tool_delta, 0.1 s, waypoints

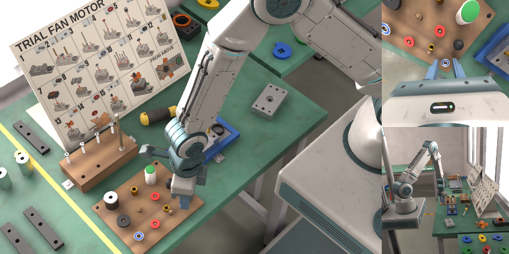R -7 1090 657, 0 100 -2, 17 2 99, 35. Base. Camera 1117, 0 78 62, 100 0 0

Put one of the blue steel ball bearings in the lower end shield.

R500500500 B500500499
